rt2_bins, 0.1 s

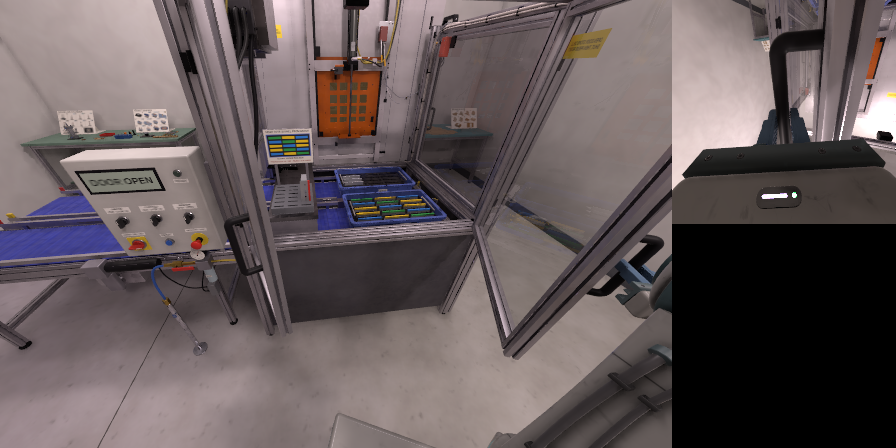R 498 -329 1268, 100 1 1, -1 100 -1, 18. Base. Head 16 35. Camera 8 174 1615, 78 23 -58, 28 -96 0

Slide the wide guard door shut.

0 128 129 128 128 128 128 255 128 128 128 128 128
